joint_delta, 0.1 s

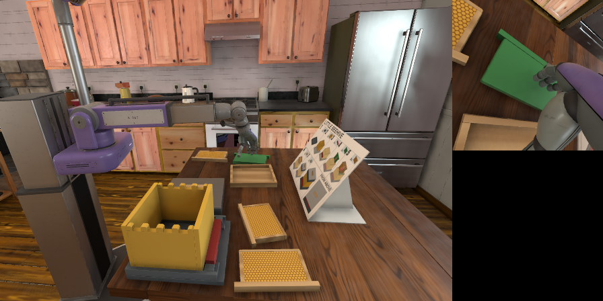R joints 6 91 166 16 -77 -67, 728 -33 67, -6 -31 -95, 54 79 -29, 93, tips 15 -21 116, 21 115 111, 4 117 115, -12 118 112, -28 112 90. Torso joints 696. Base. Camera 549 -1034 494, 8 93 -37, 99 -10 -3

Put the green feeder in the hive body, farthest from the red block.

R486481498575558423500t500499499i500501500m500500501r500500500l500500500
